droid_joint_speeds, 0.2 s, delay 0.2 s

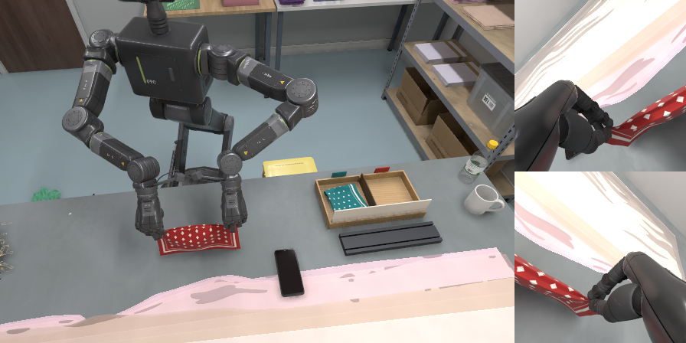R joints 74 -5 -82 64 39 -67 55, 558 150 143, 1 0 -100, 95 32 1, 0, tips 15 36 125, 24 46 124, 8 49 126, -10 43 56, -22 42 51. L joints 97 68 -115 111 44 -58 81, 487 361 144, 1 0 -100, -95 -32 -1, 0, tips 16 -36 124, 25 -46 124, 6 -47 125, -10 -43 56, -22 -41 51. Torso joints 309. Base. Camera 997 555 1081, -62 -13 -77, -21 98 1

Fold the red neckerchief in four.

[-0.38, 0.30, -0.24, 0.67, -0.80, -0.05, 0.60, 1.00, 0.000, 0.000, 0.000, 0.000, 0.000, 0.000, 0.000, 0.000, 0.000, 0.000, 0.000, 0.000, 0.000, 0.000, 0.000, -0.57, 0.06, -0.07, 0.38, -1.15, -0.26, 0.84, 1.00, 0.000, 0.000, 0.000, 0.000, 0.000, 0.000, 0.000, 0.000, 0.000, 0.000, 0.000, 0.000, 0.000, 0.000, 0.000, 0.000, 0.000, 0.000, 0.00]
